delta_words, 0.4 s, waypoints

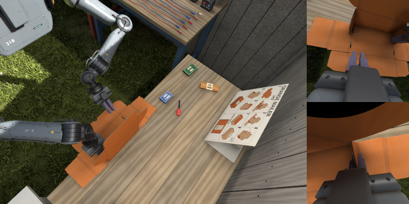R -151 1005 201, 30 92 -25, -65 0 -76, 6. L -126 964 427, 52 67 -53, -66 -7 -75, 12. Base. Camera 1025, 9 89 45, 99 -10 0

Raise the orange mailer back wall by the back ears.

R left 3 down 11 away 1 tipnear 1 tipright 1 close 6 L left 82 down 21 away 35 tipaway 4 tipleft 10 close 4
